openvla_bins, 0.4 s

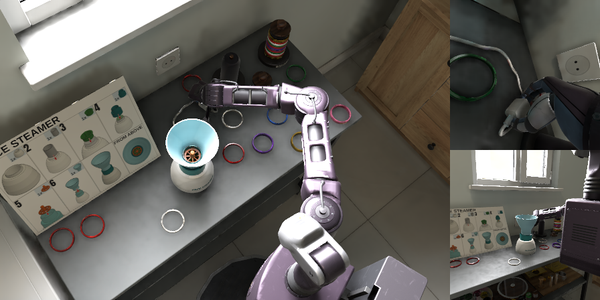R -68 -155 1460, 24 18 96, -84 -46 29, 37, tips 13 13 105, 20 63 106, 5 62 105, -8 34 50, -18 34 45. Base. Camera 1306, 7 -40 -91

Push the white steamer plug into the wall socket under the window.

131 128 128 154 122 86 70 127 130 127 128 127 127 128 127 127 128 129 127 128 129 127 128 128 128
